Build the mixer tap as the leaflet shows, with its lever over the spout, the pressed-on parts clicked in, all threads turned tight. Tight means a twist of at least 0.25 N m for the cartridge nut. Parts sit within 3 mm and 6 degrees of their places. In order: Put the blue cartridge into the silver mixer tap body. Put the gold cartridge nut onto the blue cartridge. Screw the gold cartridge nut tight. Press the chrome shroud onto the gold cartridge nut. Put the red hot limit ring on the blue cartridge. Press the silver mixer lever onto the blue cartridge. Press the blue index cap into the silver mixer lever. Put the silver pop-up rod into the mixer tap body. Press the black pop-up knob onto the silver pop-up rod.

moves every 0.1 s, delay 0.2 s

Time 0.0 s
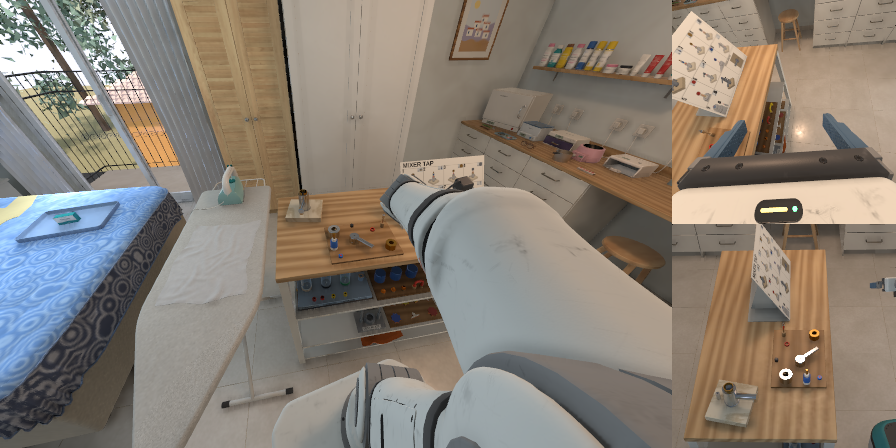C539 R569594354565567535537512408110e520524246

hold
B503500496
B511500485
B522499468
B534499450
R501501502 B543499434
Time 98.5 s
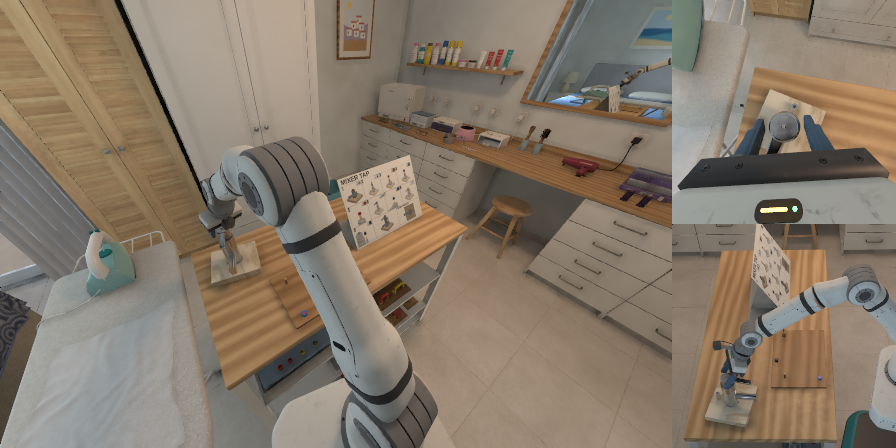C539 R402627396461587531562500578056e483538317

R539483478501485503500
R548497473502482503500
R550502471502480504500
R550506470502480504500
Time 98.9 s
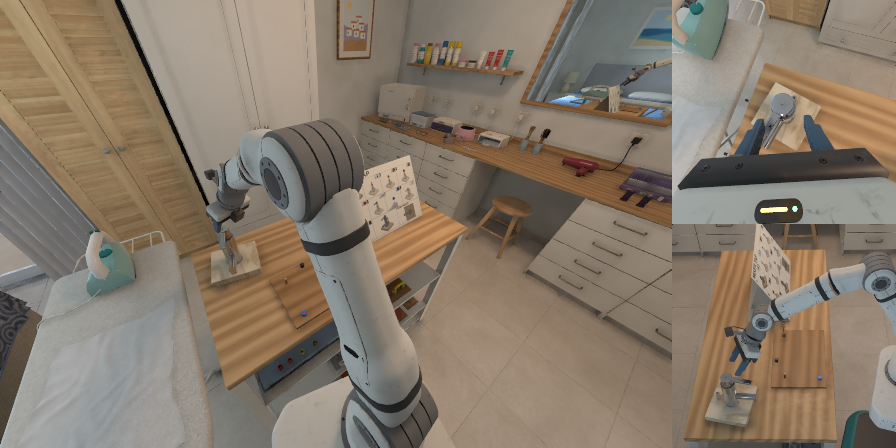C539 R414617390454585526550501587056e493531311

R551510471501480504500
R550515471501480504500
R549519471500480504500
R548523471500480504500
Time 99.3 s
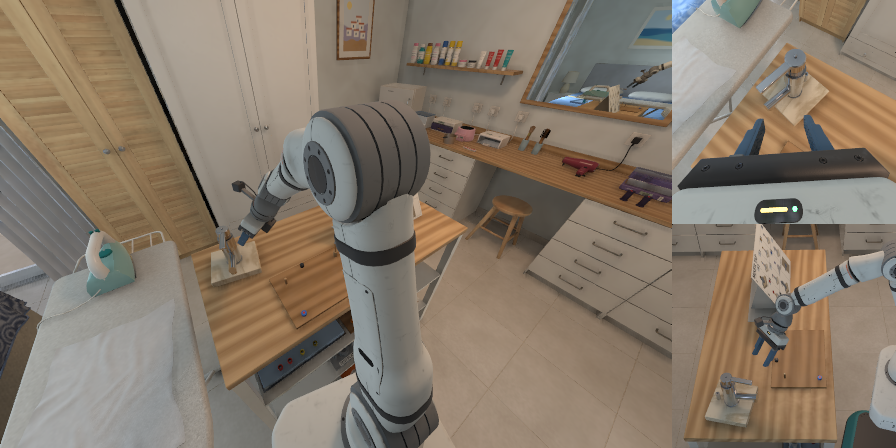C539 R436621377442581512521500598056e509524301

R547526472500481503500
R547529472500481503500
R546531472500482503500
R546533473499482503500
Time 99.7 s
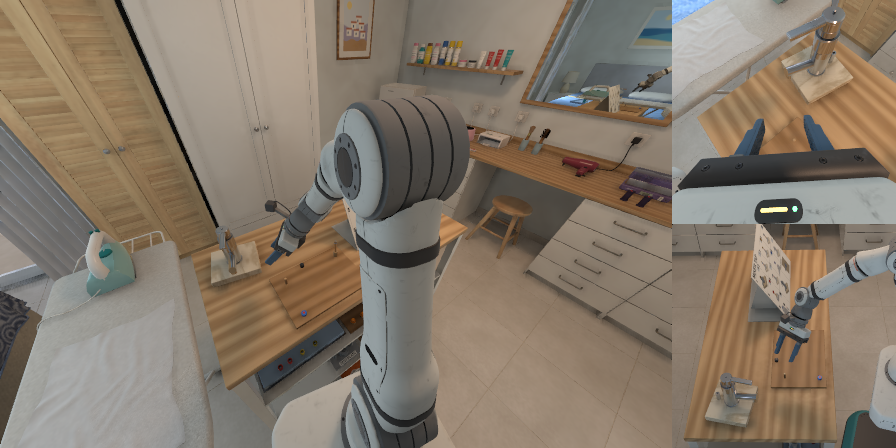C539 R453629367437578499499500600056e514523301

R545534474499482503500
R543534475499483503500
R542533475499483503500
R535529479498486502500
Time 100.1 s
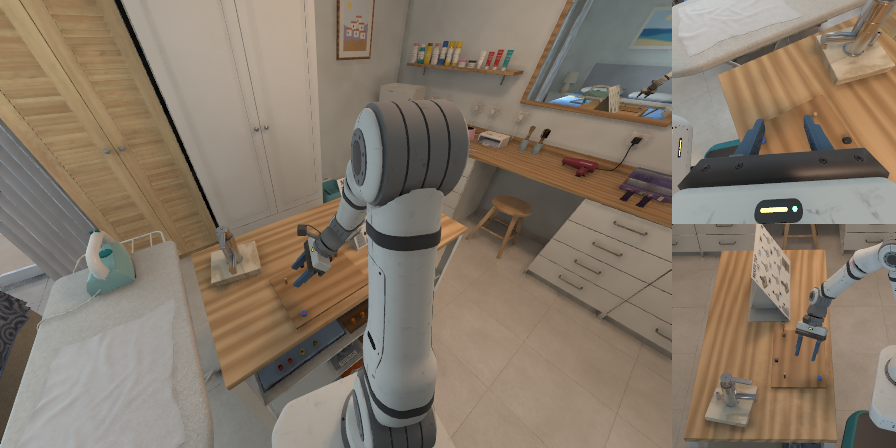C539 R473644355435574482472499596056e519526311

R526522485498490501500
R515513491499494500500
R507505495
hold
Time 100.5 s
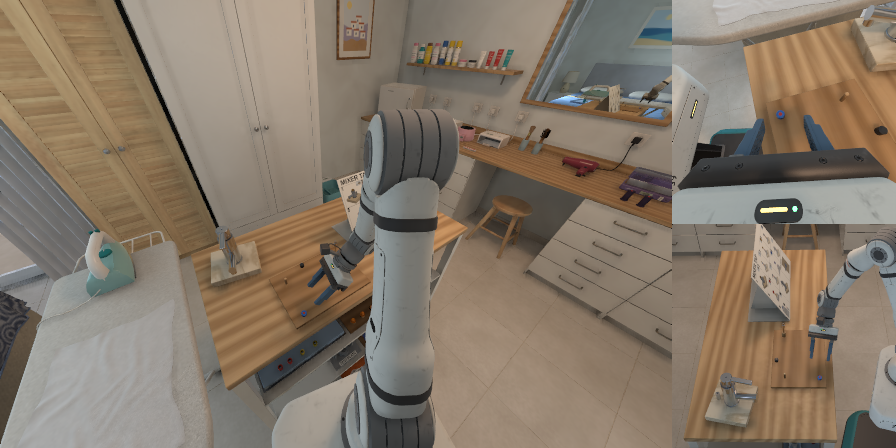C539 R484653349437572471458500591056e523530320

hold
hold
hold
R494505497500499500474
R486510493
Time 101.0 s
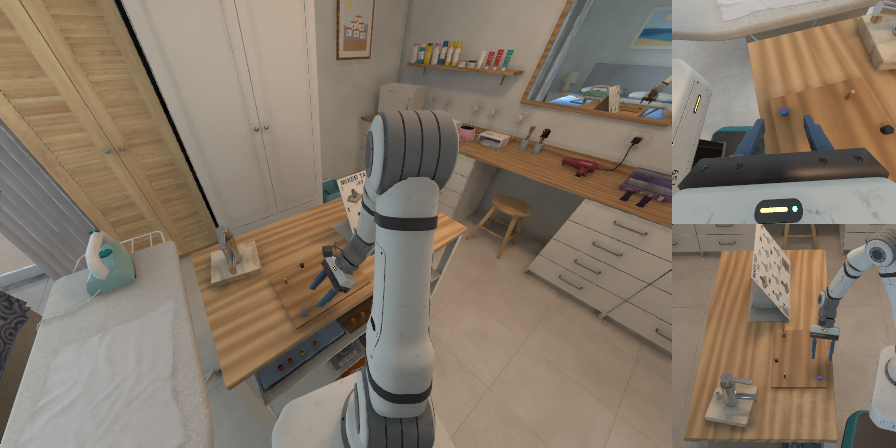C539 R485653348437572470458500591056e523530320

R477517489
R473520487
R479524489
R488525494
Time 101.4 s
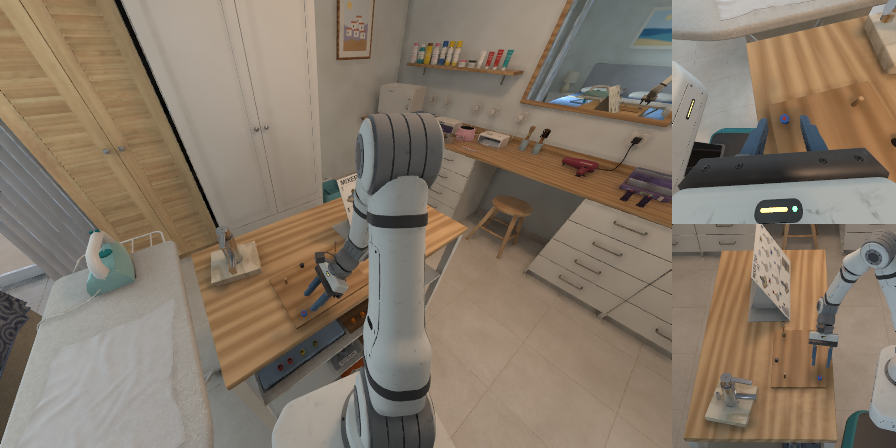C539 R478658345438572470457500590042e520531323

R495521498
R499516499
R500508500
hold
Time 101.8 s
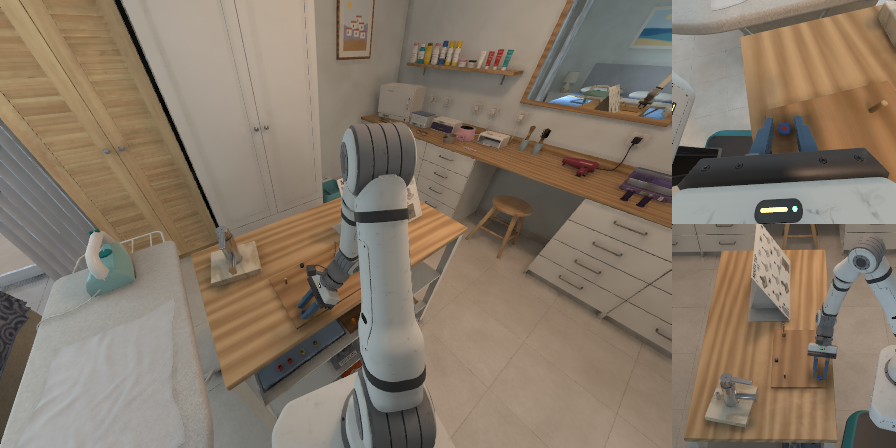C539 R473667343437572470457500590030e515537332

hold
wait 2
R500500500500500500470
hold
hold
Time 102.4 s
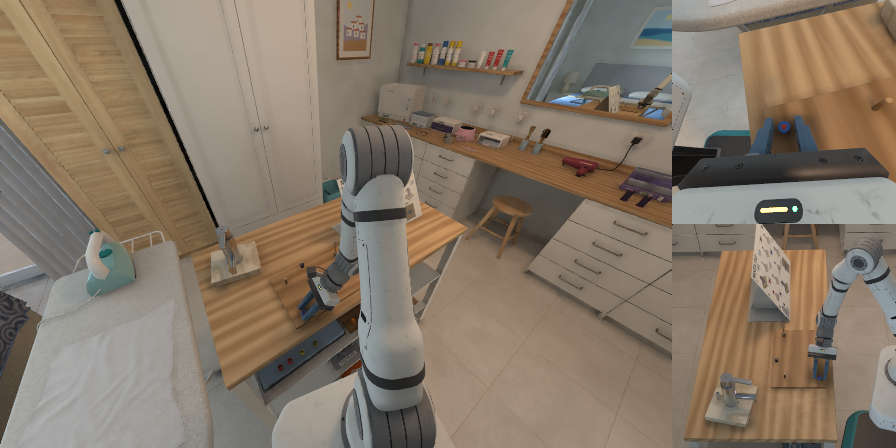C539 R474668343437572470457500590030e515538333

hold
hold
hold
R500495500
R500486500
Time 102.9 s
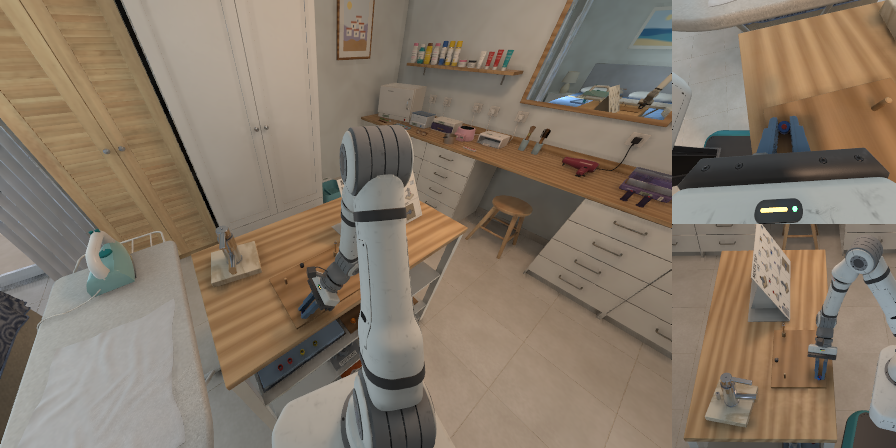C539 R474668343437572470457500590017e515538333

R497473502500501500500
R491461506500503500500
R482455513500505500500
R473455521500508500500
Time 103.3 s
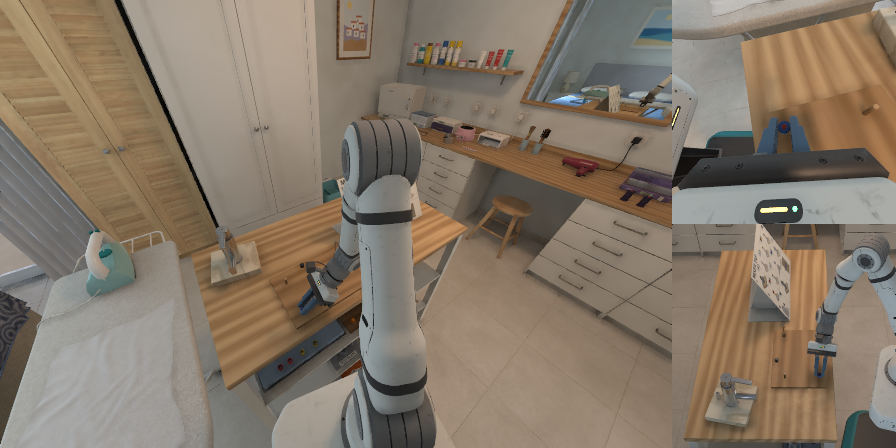C539 R472659344437572471458500591017e516532323

R467458526500510500500
R464459528500511501500
R463460528500511501500
R463461528500512501500
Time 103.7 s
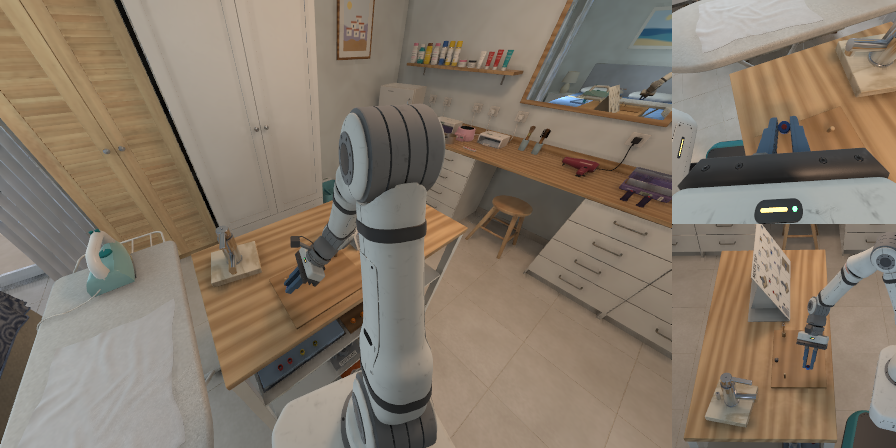C539 R462643352435572478468501595017e515527313

R462463529500512500500
R461466531500512500500
R458470532500513500500
R457475534501514501500
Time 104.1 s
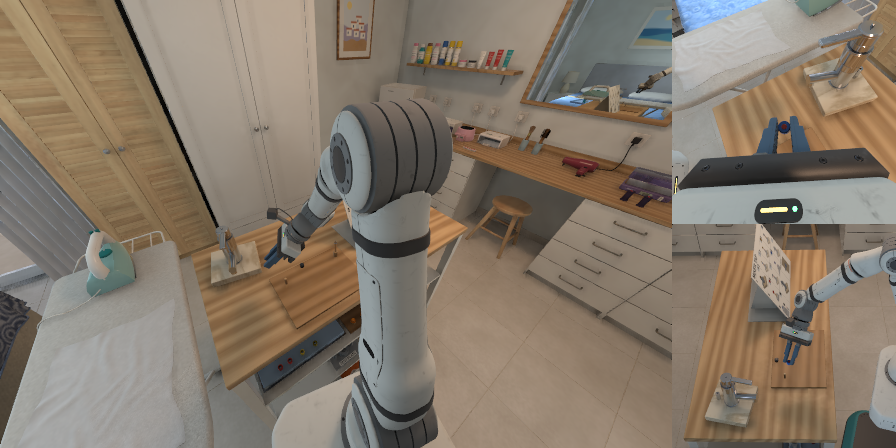C539 R447628363432572488484501599017e513525305

R455480535501514501500
R454486537500515500500
R453491538500515500500
R453495538501516500500
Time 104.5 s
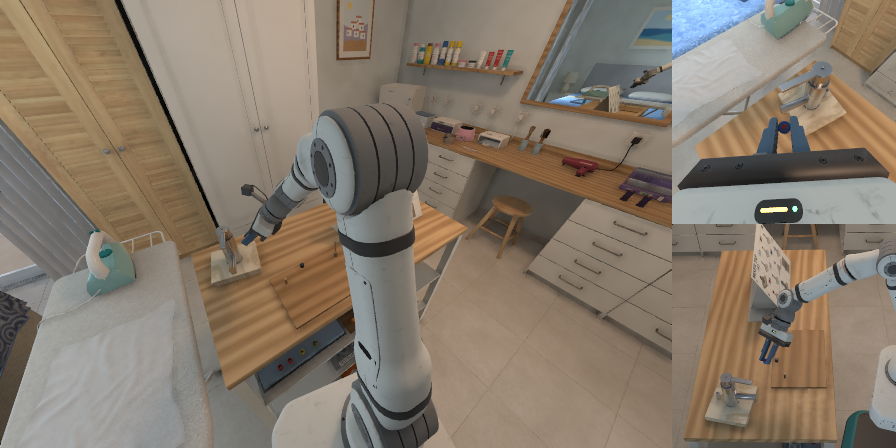C539 R429618377431572501502500600017e508526307

R457500534501514500500
R463505530500512500500
R474511521500509501500
R488514511
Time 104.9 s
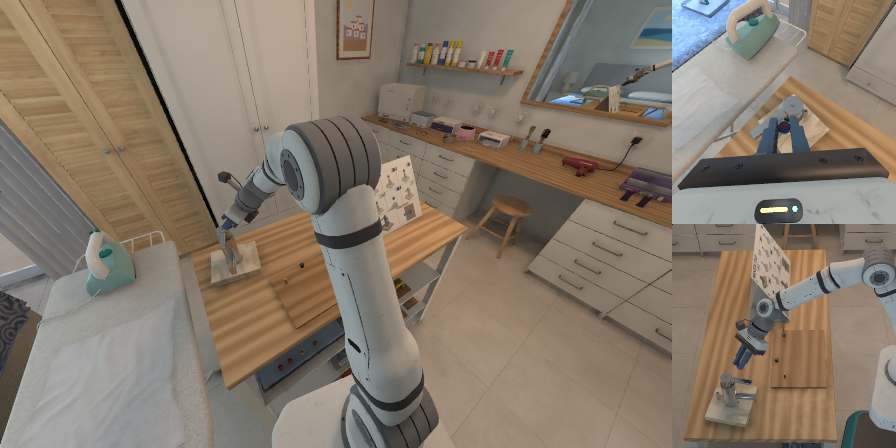C539 R411616390433572515522500598017e499530313

R498512502
R502506500
hold
hold
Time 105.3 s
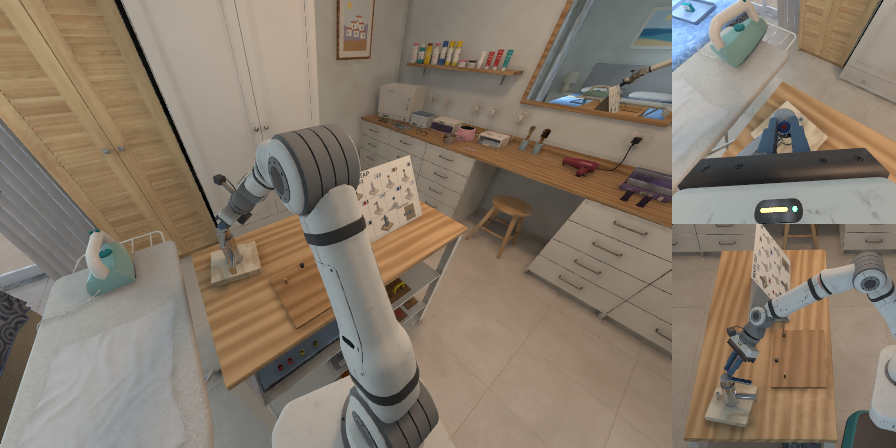C539 R406621395433572519528501596017e493534318

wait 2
R495500501500500499500
R490501502
R487503503
R489504503501500500500
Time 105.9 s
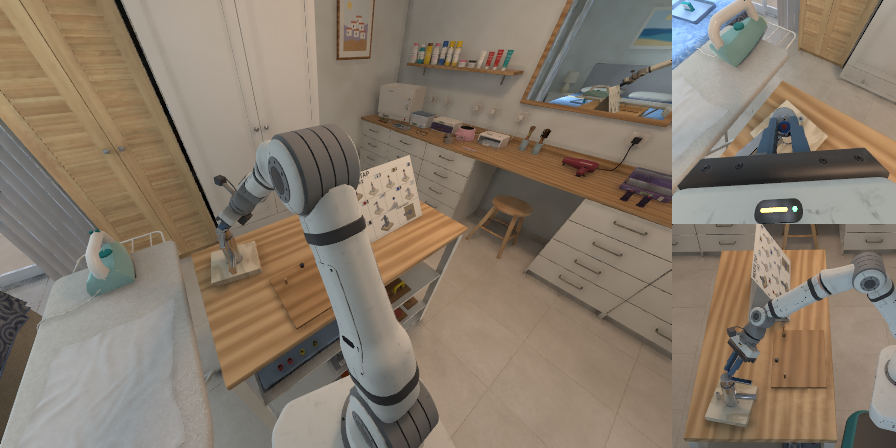C539 R406621395433572519528501596017e493534318

R493504501
R497504500
hold
hold
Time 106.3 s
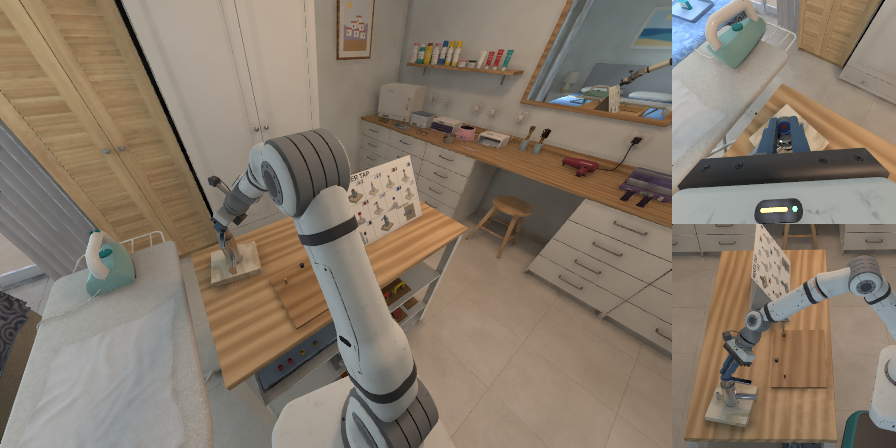C539 R401622396434572519528500596017e490536319

R500500500
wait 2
R500502500
R500504500
R500509500499500499500
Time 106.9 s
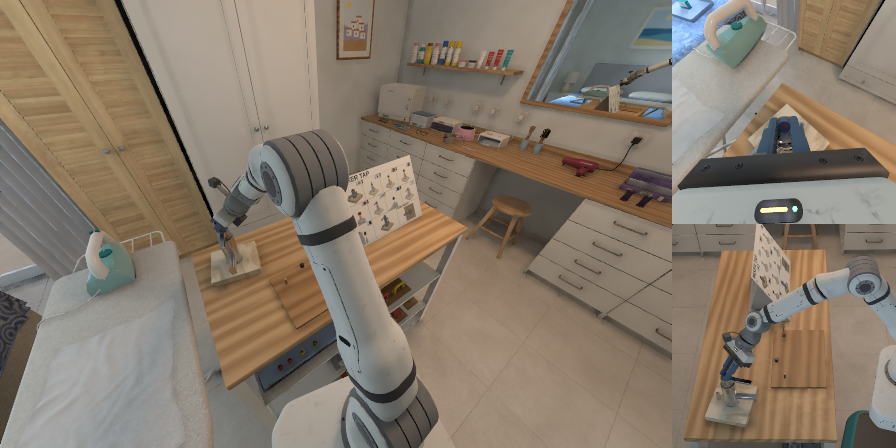C539 R401623396434572519528500596017e490536320

R499514500499500498500
R499518500499500497500
R499522500
hold
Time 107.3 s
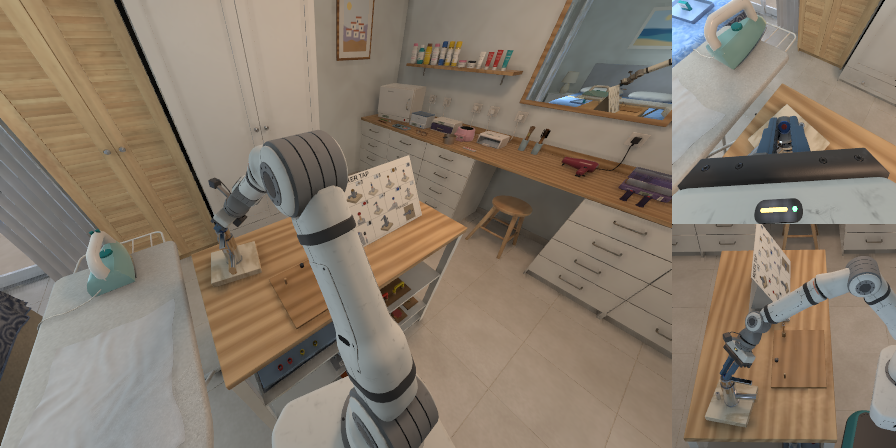C539 R401624396433572520528499596017e489537321

hold
R499515500
R499509500498500497500
R499503500499500498500
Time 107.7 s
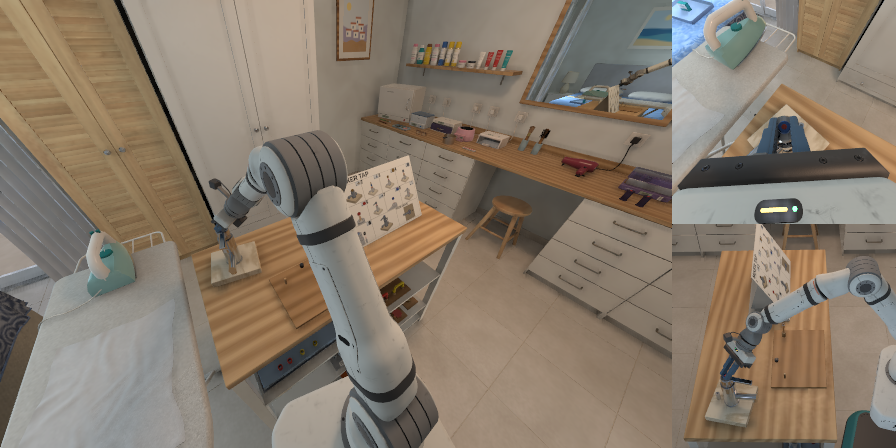C539 R401624397433571520528499596017e489537321

R499499499499500500500
R500497499
hold
R500497499500500500500
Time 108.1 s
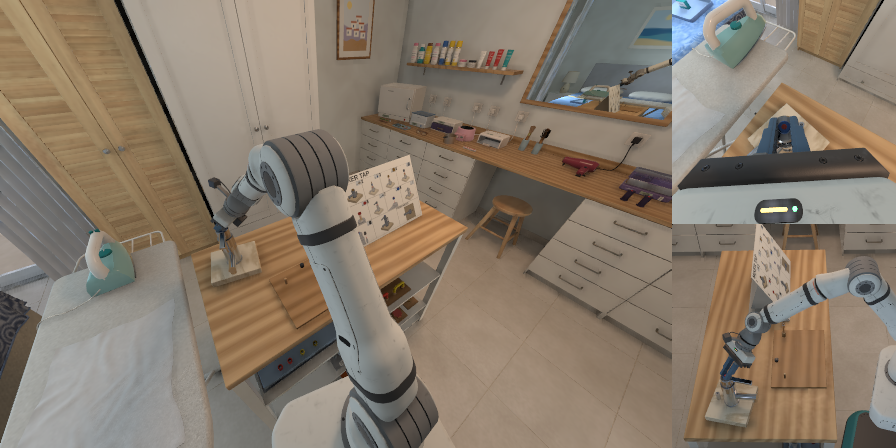C539 R401623396434572520528500596017e490536320

hold
hold
R500497499500500500514
hold
hold
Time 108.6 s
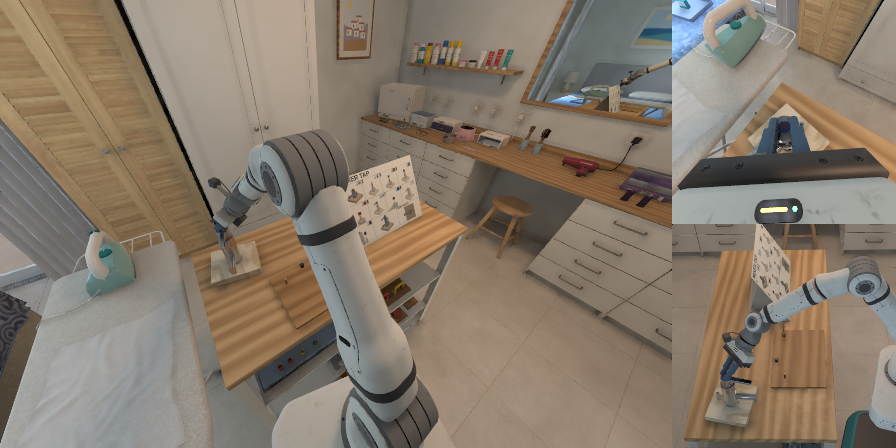C539 R401624396434572520528500596017e490536319

hold
R500501500
hold
R500496500
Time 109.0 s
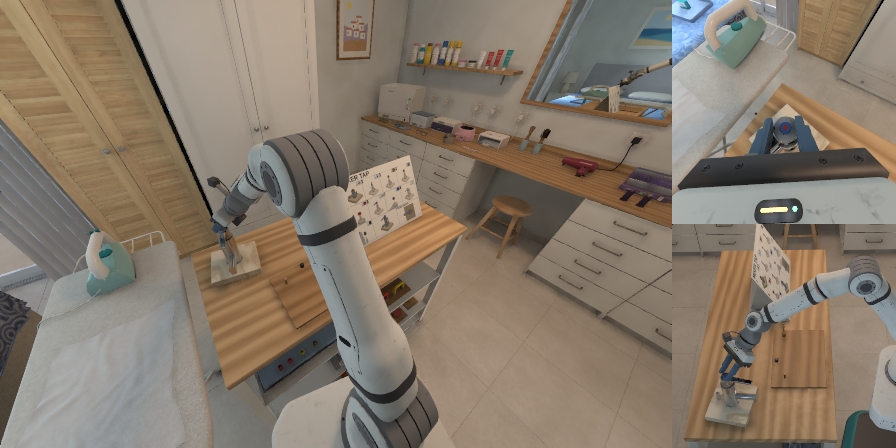C539 R401623396434572520528500596031e490536320

R501486500
R506477500
R516471500500502500500
R531475501500504501500
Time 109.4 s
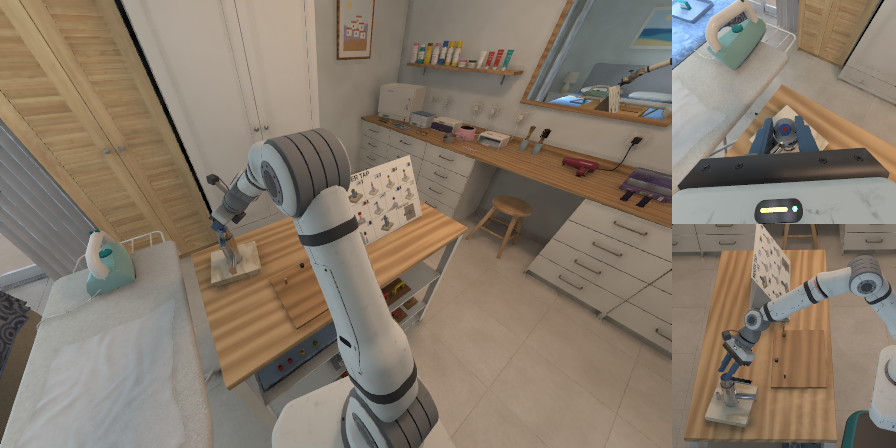C539 R401619396434572520528500596031e490536319

R546486501500506501500
R554498502500507501500
R557502502500508500500
R557504501500508500500
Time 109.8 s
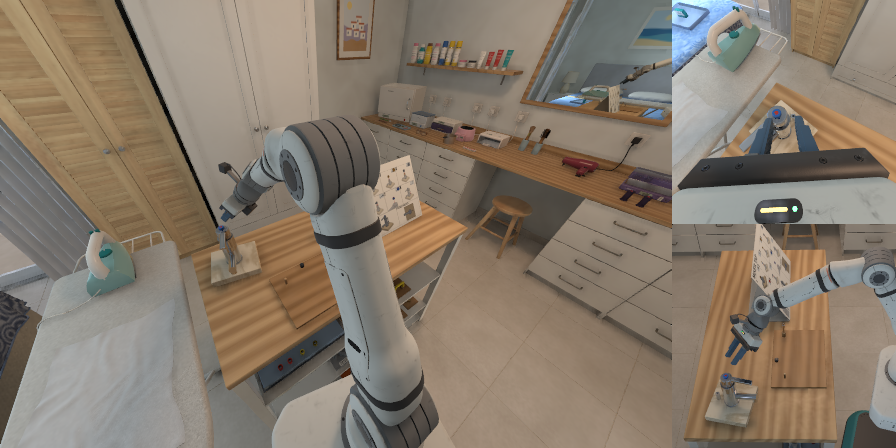C539 R418612396434571525535500594031e501529312

R557506501500508500500
R556509501500508500500
R555512502500508500500
R555514501500507500500
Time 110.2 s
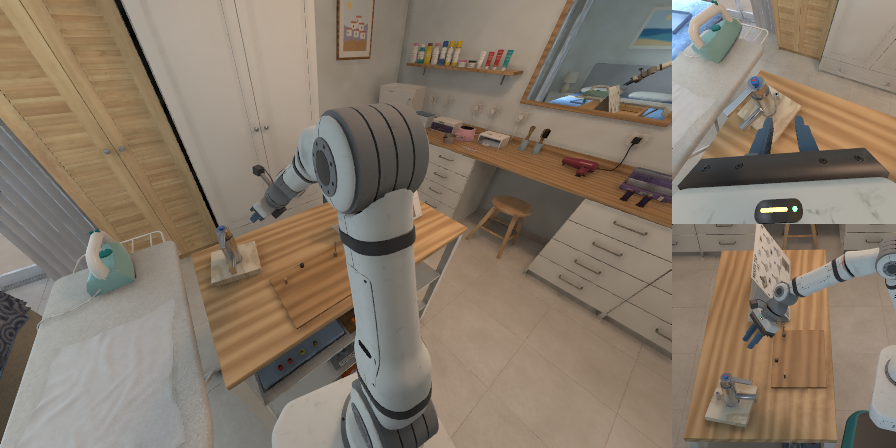C539 R438614397437571531544500590031e508526307

R555516502500507500500
R554518502500507500500
R553520501500508500500
R553521501500508500500
